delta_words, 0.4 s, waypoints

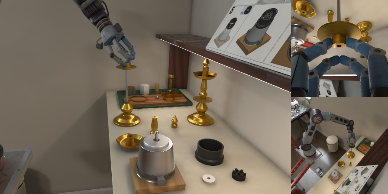R -63 163 897, 58 76 -30, 46 0 89, 19, tips 19 -18 146, 18 17 146, -18 5 143, -18 -6 142. Base. Camera 426, 1 33 94, 100 -2 0

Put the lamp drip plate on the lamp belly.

R down 83 close 15t500516493i500476489m500488494r500512494 B500500500
